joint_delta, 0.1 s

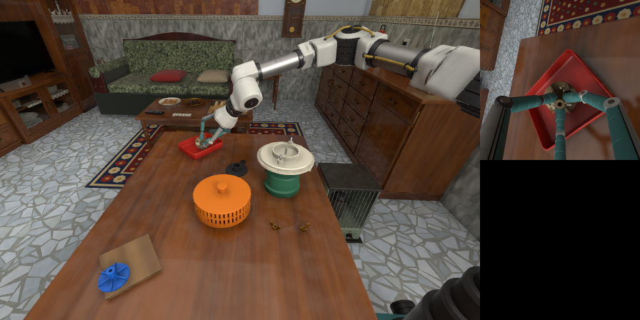R joints 114 65 -123 82 -116 45 58, 735 -523 40, 61 -27 -75, -68 32 -66, 11, tips 0 -11 199, 9 6 199, -11 7 199. Torso joints 263. Base. Camera 549 249 470, 4 -83 -56, -100 -5 0

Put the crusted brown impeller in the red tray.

R499500500499501500499502t500501499i500501500m498502500
